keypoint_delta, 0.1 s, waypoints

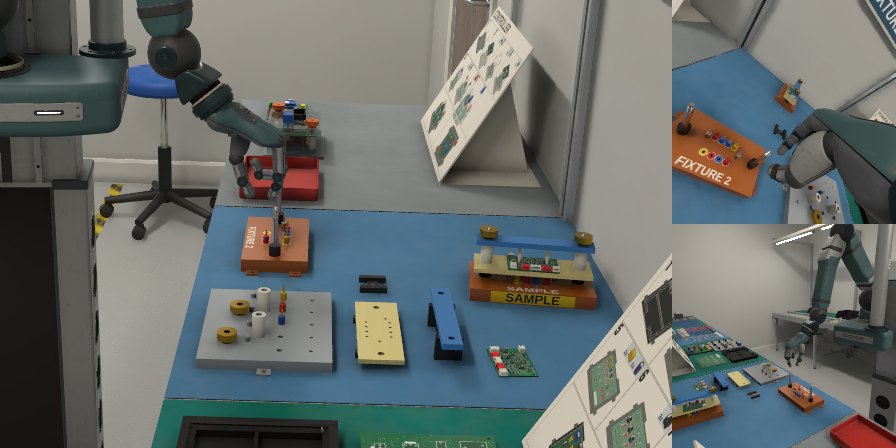R -88 556 1564, 6 100 -1, 98 -6 -19, 8, tips 15 30 124, 15 64 126, 6 43 74. Base. Camera 679, 1 36 93, 100 -4 0

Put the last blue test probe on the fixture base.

R521510402495501503500500489t500500500i500500500m500500500 B500500500
